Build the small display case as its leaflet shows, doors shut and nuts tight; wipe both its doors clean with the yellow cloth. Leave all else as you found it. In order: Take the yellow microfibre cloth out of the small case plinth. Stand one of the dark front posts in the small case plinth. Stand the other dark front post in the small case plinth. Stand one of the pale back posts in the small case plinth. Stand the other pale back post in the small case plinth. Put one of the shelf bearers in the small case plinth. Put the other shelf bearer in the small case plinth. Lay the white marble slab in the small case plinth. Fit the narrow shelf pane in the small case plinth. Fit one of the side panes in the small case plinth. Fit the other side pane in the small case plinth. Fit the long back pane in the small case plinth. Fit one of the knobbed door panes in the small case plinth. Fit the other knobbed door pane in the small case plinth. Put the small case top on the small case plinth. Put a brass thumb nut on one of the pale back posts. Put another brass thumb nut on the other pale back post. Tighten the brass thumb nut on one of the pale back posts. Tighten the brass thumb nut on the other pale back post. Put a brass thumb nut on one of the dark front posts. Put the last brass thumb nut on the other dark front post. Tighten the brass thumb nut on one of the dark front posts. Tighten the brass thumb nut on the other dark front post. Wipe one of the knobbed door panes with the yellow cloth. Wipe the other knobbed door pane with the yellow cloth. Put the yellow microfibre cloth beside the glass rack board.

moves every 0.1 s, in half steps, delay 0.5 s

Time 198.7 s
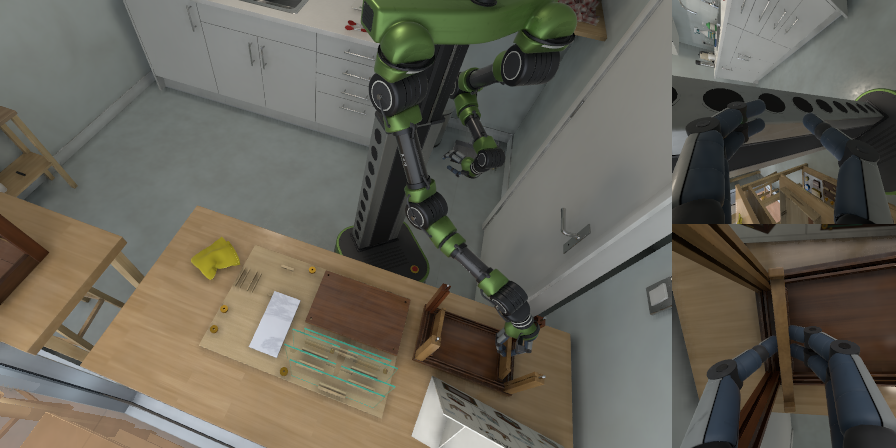C557 R656776318502595467407514533006t500488645i512511646m488511646e587717411 L641768513451550572545585472041t500530646i512471646m488471647e642707561

R512508498510500518500
R512508496512500518500
R510506496512500514500
R506506494510500510500
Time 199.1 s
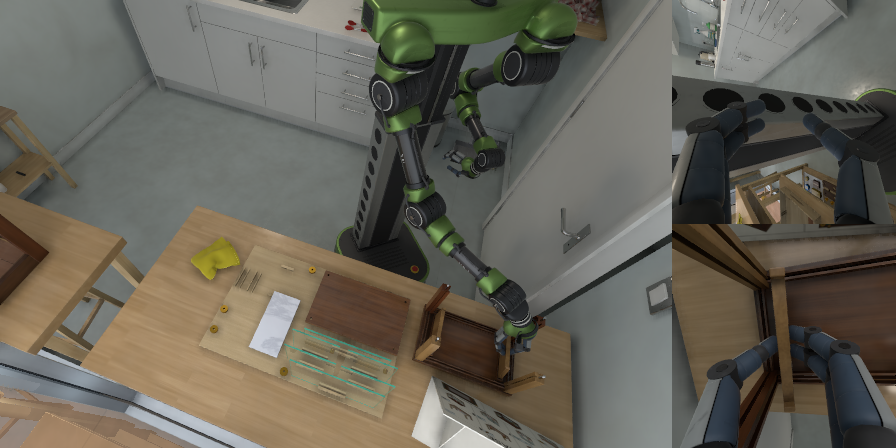C557 R656776319502594467407513533006t500488645i512511646m488511646e586718412 L641768513451550572545585472041t500530646i512471646m488471647e642707561

R504506496510500508500
R502506496
hold
R500504500
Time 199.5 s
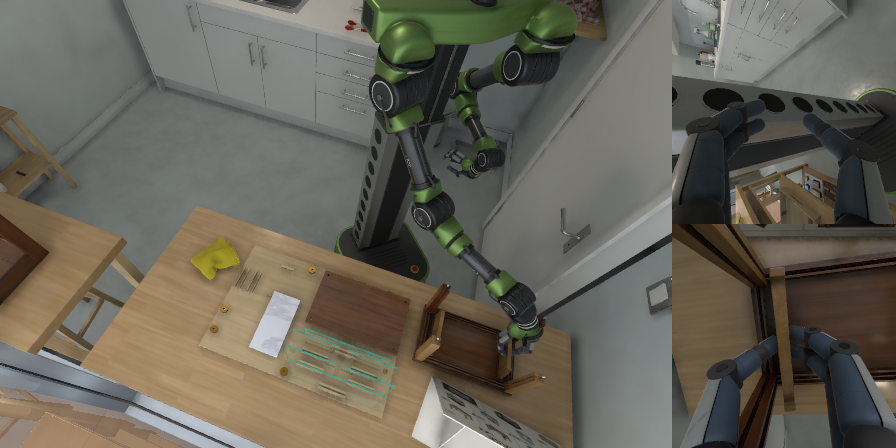C557 R658777318493596471406503534006t500488645i512511646m488511646e592713407 L641769513451550572545585472041t500530646i512471646m488471647e642707561

hold
hold
hold
R498498502
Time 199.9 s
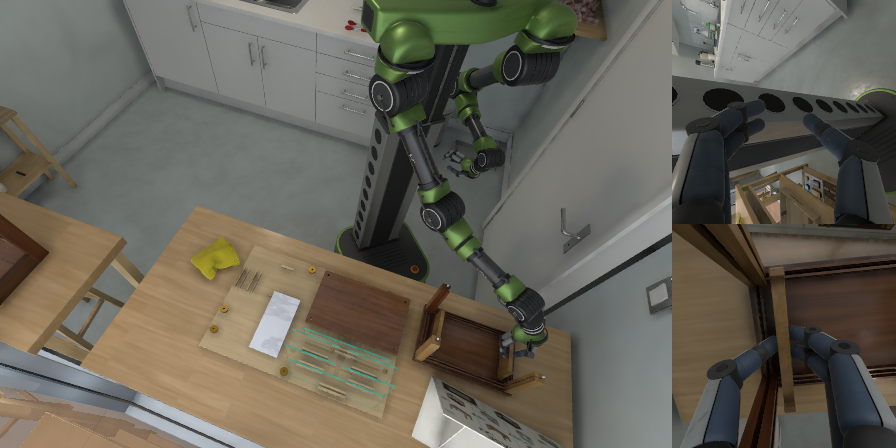C557 R659778317488596476406497534006t500488645i512511646m488511646e596706402 L641768513451550572545585472041t500530646i512471646m488471647e642707561

hold
hold
hold
hold
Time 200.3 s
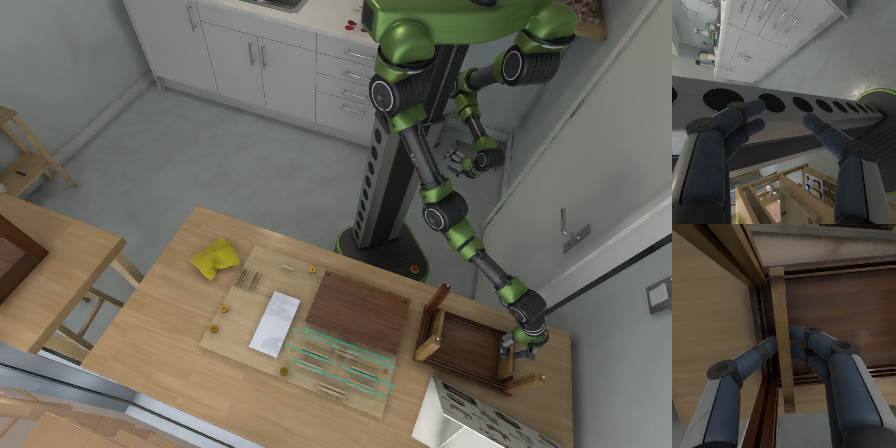C557 R659778317487596477406496534006t500488645i512511646m488511646e596705401 L641768513451550572545585472041t500530646i512471646m488471647e642707561

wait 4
Rt500514495i500488495m500486494
Rt500501500i500499500m500498500
Rt500499500i500501500m500501500
Rt500498500i500502500m500502500
Rt500497499i500503499m500503499
Rt500495499i500505499m500506499
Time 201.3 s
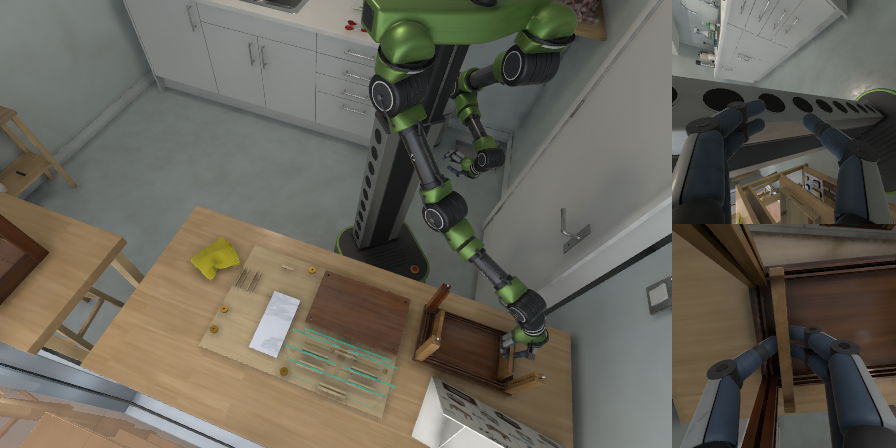C557 R659778317488597477406496534006t500488645i512511646m488511646e596705402 L641768513451550572545585472041t500530646i512471646m488471647e642707561

Rt500495500i500505500m500506500
hold
hold
hold
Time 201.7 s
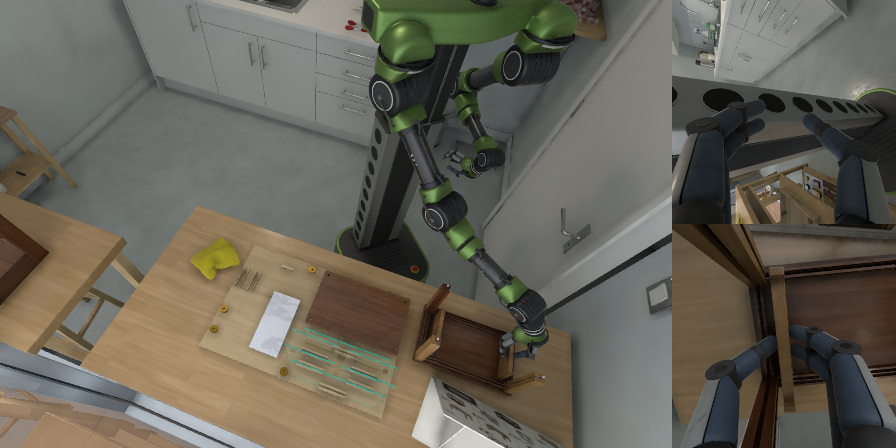C557 R659778317488597477406496534011t500485645i512513646m488513647e596705402 L641769513451550572545585472041t500530646i512471646m488471647e642707561

hold
hold
R498486504
R500474506
R502454508
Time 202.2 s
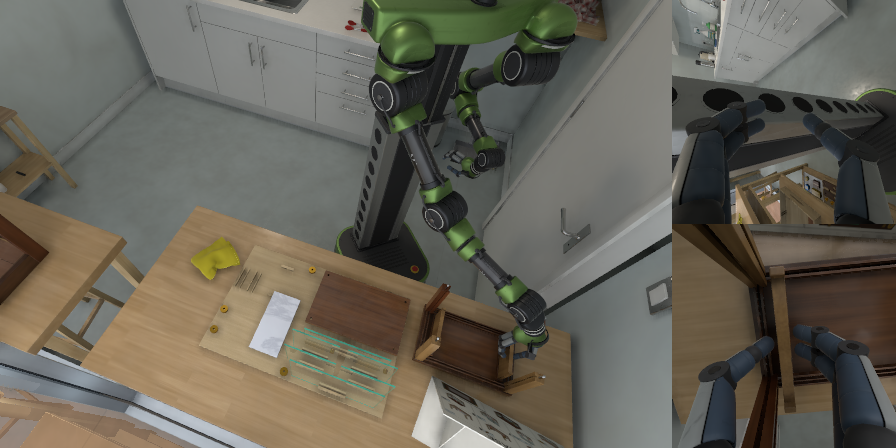C557 R659778317488596477406496534021t500480645i512518646m488519647e596705402 L641768513451550572545585472041t500530646i512471646m488471647e642707561

R498438508
R482434502502500502500
R462438493502502504500t500495500i500505500m500504500
R436446481504502508500t500487500i500514500m500513500
R415452470506502510500t500479500i500521500m500521500
R393450460508502510500t500475500i500526500m500525500
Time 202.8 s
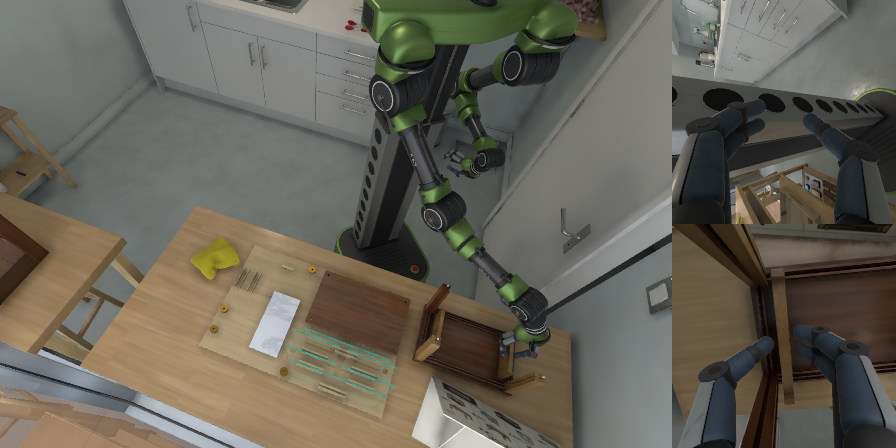C557 R659775317488596477406496534021t500480645i512518646m488519647e596707403 L641768513451550572545585472041t500530646i512471646m488471647e642707561

R375446453508502510500t500473500i500527500m500527500
R361438449508500510500t500474500i500526500m500527500
R349432445508498510500i500519500
R341434449508498508500m500510499
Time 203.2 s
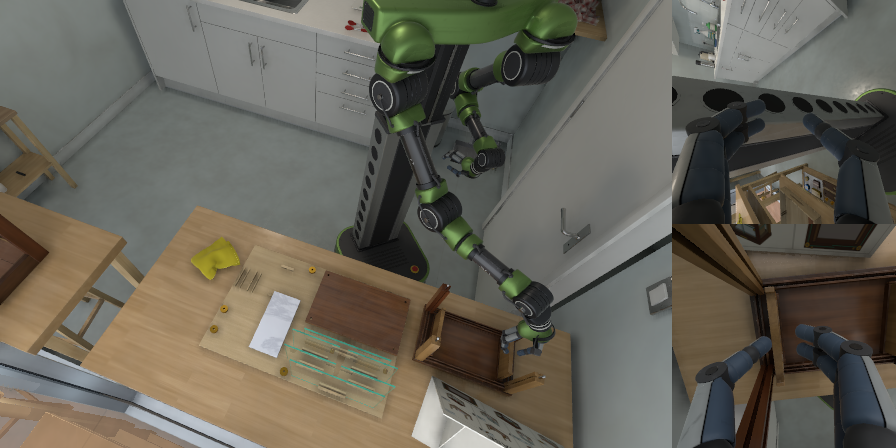C557 R655765316486596478406494534031t500475645i512523646m488523647e593709403 L641769513451550572545585472041t500530646i512471646m488471647e642707561

R333442456510500506500
R326462474514502504500
R322482492520504502500
R322504514526504501500
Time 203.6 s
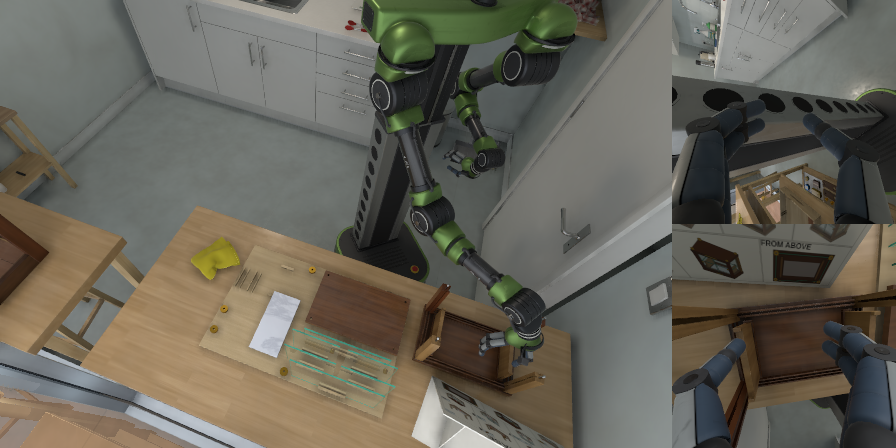C557 R636757309480596481407488535095t500443646i512555647m488555648e587709399 L641769513451550572545585472041t500530646i512471646m488471647e642707561

R321520530528506499500
R325528544530506497500
R327532552530508493500
R329530560528508489500
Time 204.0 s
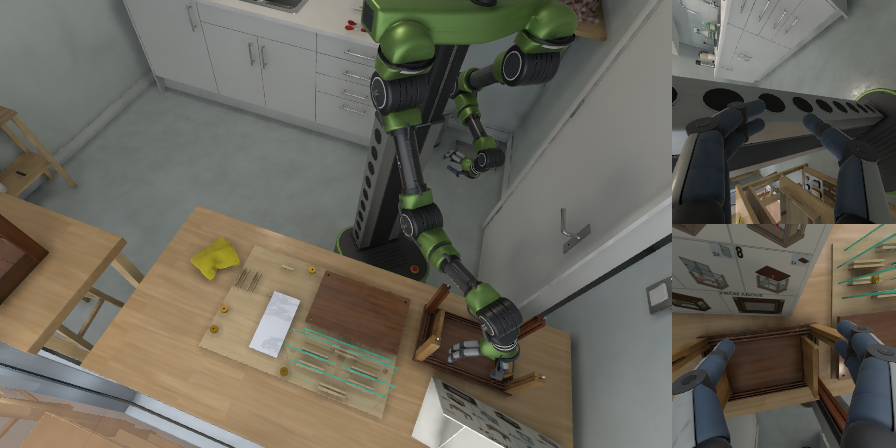C557 R610748301477596486407483533113t500435646i512565647m488565647e577709394 L641768513451550572545585472041t500530646i512471646m488471647e642707561

R329528562524508487500
R329528566520508484500
R331526568516508484500
R330522570512506482500
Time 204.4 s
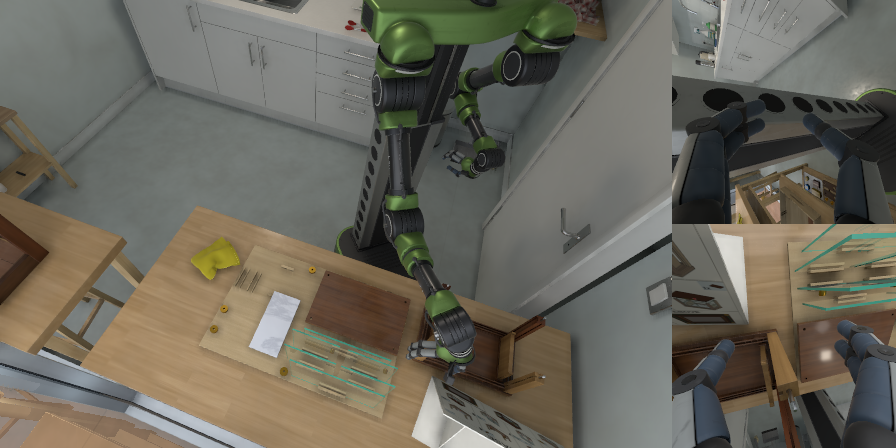C557 R581750304477597501408478533114t500434646i512565647m488565647e564711393 L641768513451550572545585472041t500530646i512471646m488471647e642707561

R330520570508506482500
R330516570502506482500
R328516570496506484500
R329512566490506486500
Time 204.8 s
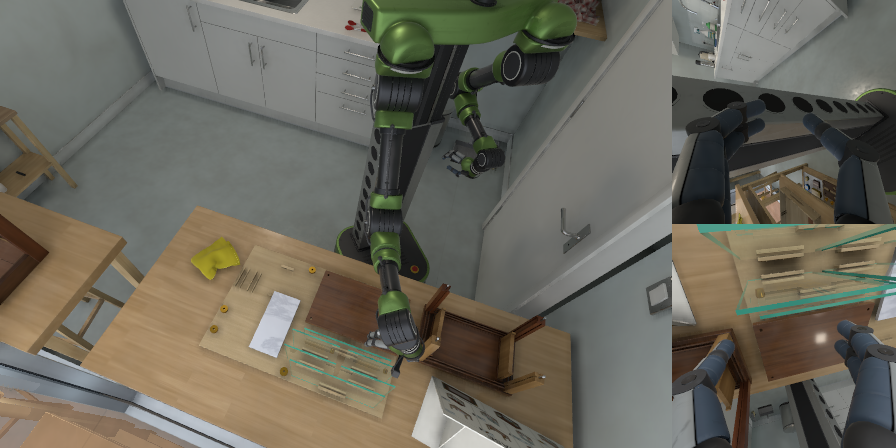C557 R554755314484598516408480534114t500434646i512565647m488565647e550714395 L640768513451550572545585472041t500530646i512471646m488471647e642707561

R327508562484504490500
R325504556478502494500
R327508552476498497500
R337530553476494503500
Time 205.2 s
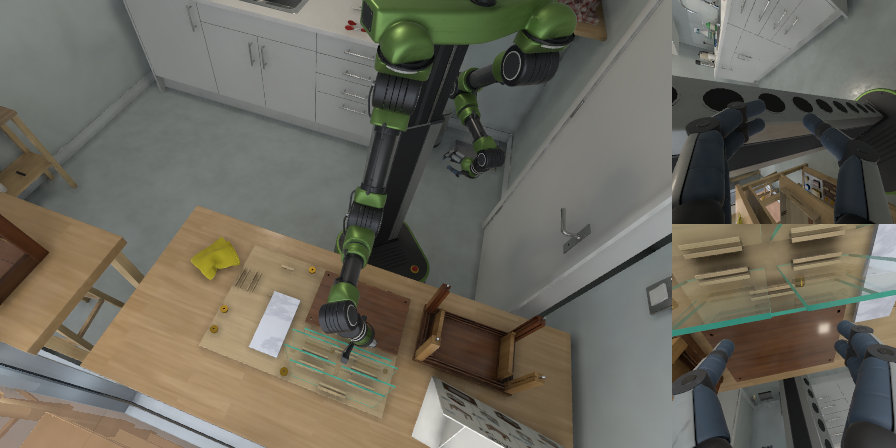C557 R526758324495598521408488536114t500434646i512565647m488565647e536716400 L640768513451550572545585472041t500530646i512471646m488471647e642707561

R357558553480492508500
R395582546486490510500
R433594537492490510500
R468588523
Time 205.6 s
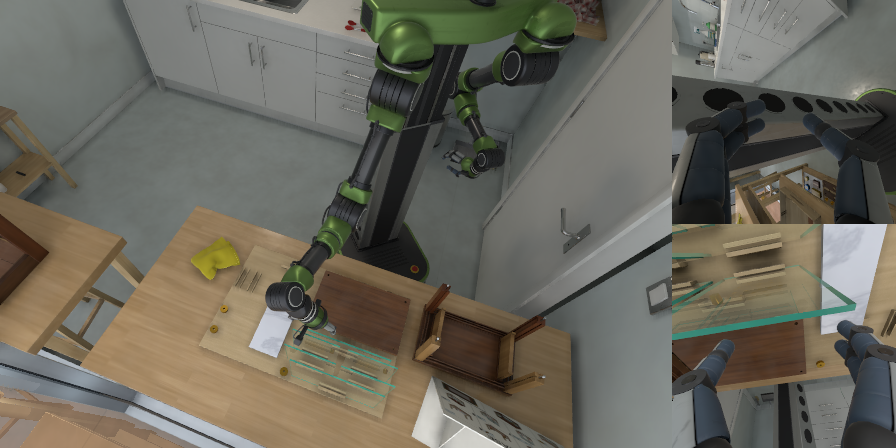C557 R498760333503599514408497539114t500434646i512565647m488565647e523716406 L640768513451550572545584472041t500530646i512471646m488471647e642707561

R488574514
R498546506
R500524502
hold
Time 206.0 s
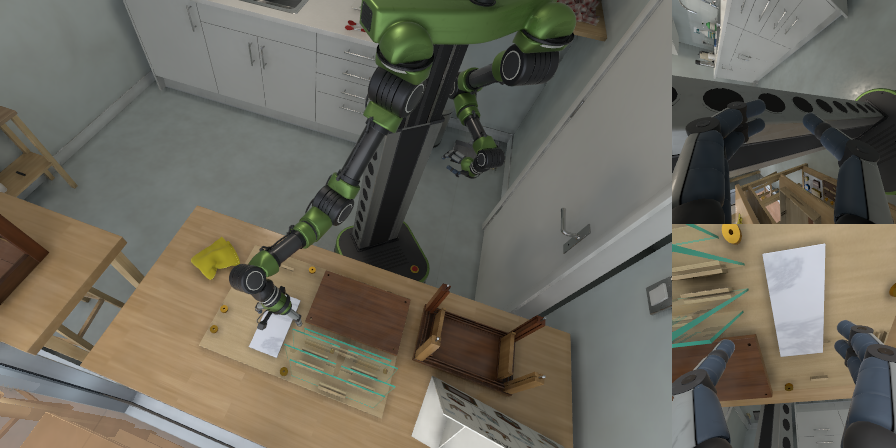C557 R473768341501600502407500536114t500434646i512565647m488565647e513714411 L640768513451550571546584472041t500530646i512471646m488471647e642707561

hold
hold
hold
hold
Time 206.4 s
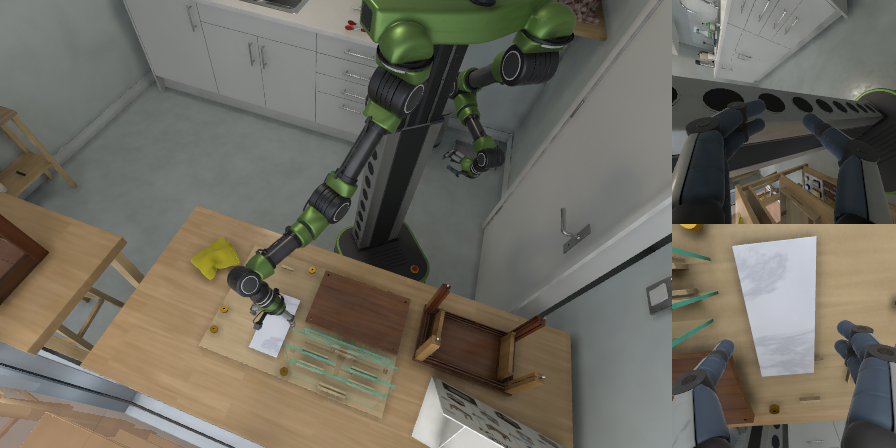C557 R469781343499600501406499533114t500434646i512565647m488565647e512714412 L640768513451550572545584472041t500530646i512471646m488471647e642707561

hold
R506498502
hold
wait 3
R502508500
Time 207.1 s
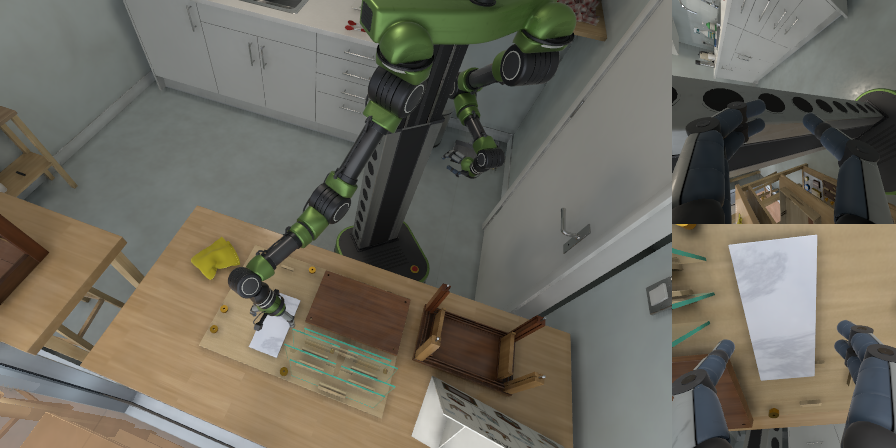C557 R469782343498600501406498533114t500434646i512565647m488565647e511714411 L640768513451550572545584472041t500530646i512471646m488471647e642707561

R502518500
R502530500
R500538500
R502544500
R500546500
